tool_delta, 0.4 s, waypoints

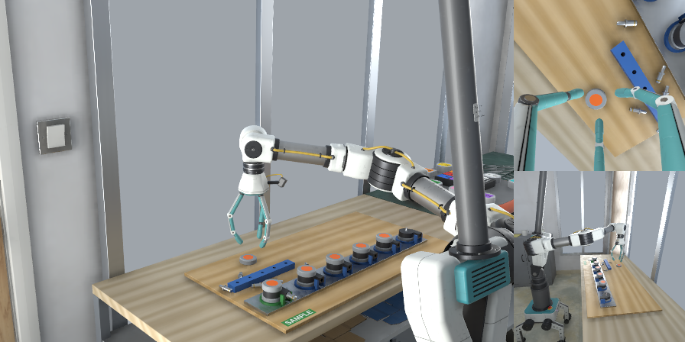R -2 657 1564, 1 100 -1, -40 0 -92, 62, tips 0 -37 199, 32 19 200, -32 18 199. Base. Camera 742, 0 28 96, 100 -1 0

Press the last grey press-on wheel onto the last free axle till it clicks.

R485500518501499500502t500501500i500500500m500500500 B500500500
